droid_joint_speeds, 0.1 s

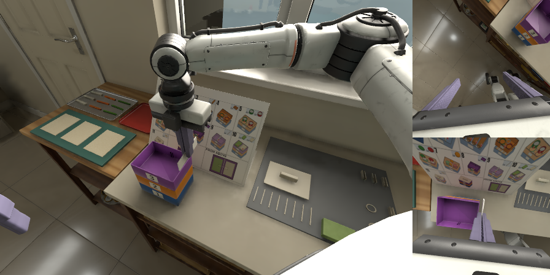R joints 101 29 -99 96 96 -87 115, 475 -124 205, 3 -5 -100, -76 -66 1, 2. L joints -29 130 41 121 -58 76 -129, 362 251 295, 0 0 -100, 0 -100 0, 128. Torso joints 391. Base. Head -24 44. Camera 145 -33 584, 66 -29 -70, -41 -91 0

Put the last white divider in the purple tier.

[-0.15, -0.72, 0.06, -0.95, -0.02, -0.02, -0.22, 1.00, 0.00, 0.00, 0.00, 0.01, 0.00, 0.00, 0.00, 0.00, 0.000, 0.000, 0.000, 0.00, 0.00, 0.00]
